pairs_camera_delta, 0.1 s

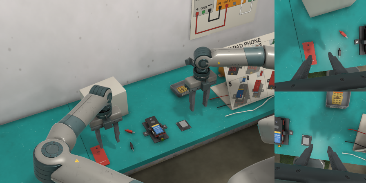R 274 63 1443, 6 76 65, 92 -30 27, 56. L -118 210 1347, 7 75 65, 91 -31 26, 62. Camera 1097, -6 -76 -65

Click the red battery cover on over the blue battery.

R: position x=+0 y=+0 z=+0 | L: position x=-41 y=+33 z=+3 rotation rx=-0.2 ry=-0.2 rz=+0.2
